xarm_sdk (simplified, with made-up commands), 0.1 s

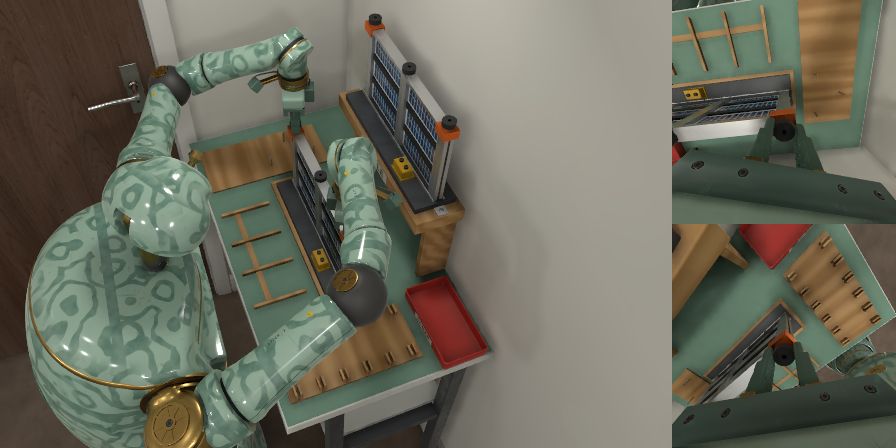R 463 116 218, 0 0 -100, -46 -89 0, 27. L 448 453 218, 0 0 -100, 29 96 0, 27. Base. Camera 176 -625 1259, 20 58 -79, 95 -32 1
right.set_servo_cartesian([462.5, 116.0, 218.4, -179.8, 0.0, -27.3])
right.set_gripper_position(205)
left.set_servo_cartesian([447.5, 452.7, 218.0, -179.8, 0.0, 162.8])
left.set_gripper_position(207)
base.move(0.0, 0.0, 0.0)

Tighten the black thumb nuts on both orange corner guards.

right.set_servo_cartesian([463.1, 116.3, 218.9, -179.9, 0.0, -51.8])
right.set_gripper_position(0)
left.set_servo_cartesian([447.5, 452.4, 218.4, -179.8, 0.0, 135.3])
left.set_gripper_position(1)
base.move(-0.1, 0.0, 0.0)
